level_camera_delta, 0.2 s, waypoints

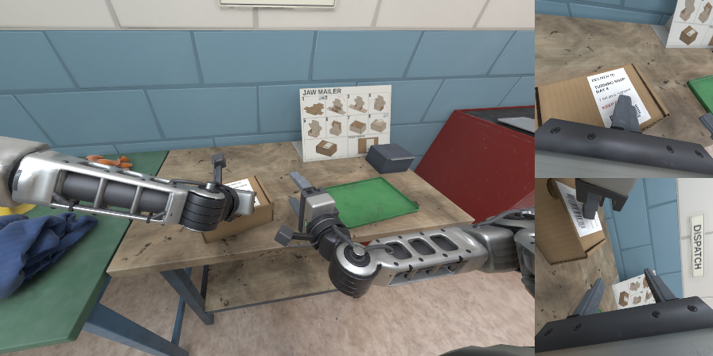R 67 301 321, -30 10 95, -4 -99 10, 70. L -69 348 350, 16 62 77, 98 0 -21, 0. Base. Head -13 39. Camera 445, 0 63 77, 100 0 0

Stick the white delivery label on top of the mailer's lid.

R500501501500500500500 L507509479497500501500 B500500500 E501500
